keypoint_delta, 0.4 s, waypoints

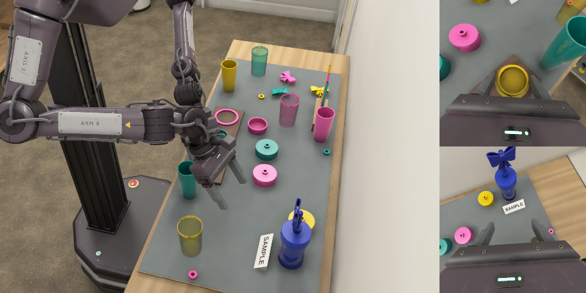R 35 832 677, 48 83 -28, -51 0 -86, 82. L -28 977 913, 29 77 -57, -89 0 -45, 75. Base. Camera 1823, 0 71 71, 100 -1 0

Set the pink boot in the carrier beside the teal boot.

R426506467493506497486505501 L499498499501499500501499500 B500500500
